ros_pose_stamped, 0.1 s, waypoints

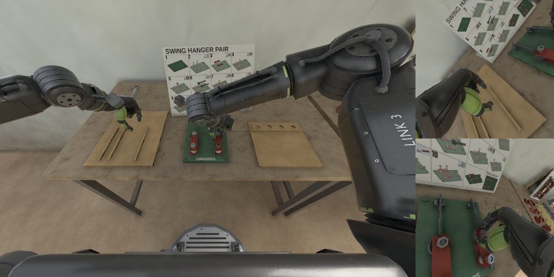R 474 -36 52, 2 -3 -100, 78 -62 3, 21, tips 15 29 124, 24 65 126, 7 65 125, -10 41 63, -22 40 56. L 466 268 113, 0 0 -100, -97 26 0, 22, tips 15 -21 124, 15 -72 125, 7 -44 74, -10 -40 66, -21 -39 59. Base. Head 0 50. Camera 100 3 463, 64 0 -77, 0 -100 0
right_pose: {position: {x: 0.4741, y: -0.0359, z: 0.0522}, orientation: {x: 0.901, y: 0.433, z: 0.004, w: 0.017}}
right_gripper: {position: 0.0212}
right_thumb: {thumb_x: 0.0155, thumb_y: 0.0291, thumb_z: 0.1240}
right_index: {index_x: 0.0236, index_y: 0.0653, index_z: 0.1257}
right_middle: {middle_x: 0.0066, middle_y: 0.0651, middle_z: 0.1255}
right_ring: {ring_x: -0.0098, ring_y: 0.0408, ring_z: 0.0628}
right_little: {little_x: -0.0218, little_y: 0.0398, little_z: 0.0562}
left_pose: {position: {x: 0.4659, y: 0.2679, z: 0.1130}, orientation: {x: 0.609, y: -0.793, z: -0.001, w: 0.001}}
left_gripper: {position: 0.0215}
left_thumb: {thumb_x: 0.0147, thumb_y: -0.0212, thumb_z: 0.1240}
left_index: {index_x: 0.0152, index_y: -0.0719, index_z: 0.1252}
left_middle: {middle_x: 0.0067, middle_y: -0.0436, middle_z: 0.0741}
left_ring: {ring_x: -0.0099, ring_y: -0.0403, ring_z: 0.0663}
left_little: {little_x: -0.0211, little_y: -0.0389, little_z: 0.0594}
base: {forward: 0.0000, left: 0.0000, turn_left: 0.000}
head: {pan: -0.001, tilt: 0.871}

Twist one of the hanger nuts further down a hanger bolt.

right_pose: {position: {x: 0.4722, y: -0.0373, z: 0.0525}, orientation: {x: 0.668, y: 0.744, z: 0.011, w: 0.013}}
right_gripper: {position: 0.0199}
right_thumb: {thumb_x: 0.0152, thumb_y: 0.0288, thumb_z: 0.1240}
right_index: {index_x: 0.0235, index_y: 0.0653, index_z: 0.1258}
right_middle: {middle_x: 0.0066, middle_y: 0.0649, middle_z: 0.1255}
right_ring: {ring_x: -0.0099, ring_y: 0.0408, ring_z: 0.0646}
right_little: {little_x: -0.0216, little_y: 0.0398, little_z: 0.0579}
left_pose: {position: {x: 0.4659, y: 0.2676, z: 0.1132}, orientation: {x: 0.606, y: -0.796, z: -0.003, w: 0.000}}
left_gripper: {position: 0.0213}
left_thumb: {thumb_x: 0.0146, thumb_y: -0.0209, thumb_z: 0.1240}
left_index: {index_x: 0.0153, index_y: -0.0708, index_z: 0.1252}
left_middle: {middle_x: 0.0066, middle_y: -0.0437, middle_z: 0.0736}
left_ring: {ring_x: -0.0099, ring_y: -0.0404, ring_z: 0.0663}
left_little: {little_x: -0.0209, little_y: -0.0388, little_z: 0.0594}
base: {forward: -0.0001, left: 0.0001, turn_left: 0.000}
head: {pan: -0.012, tilt: 0.866}
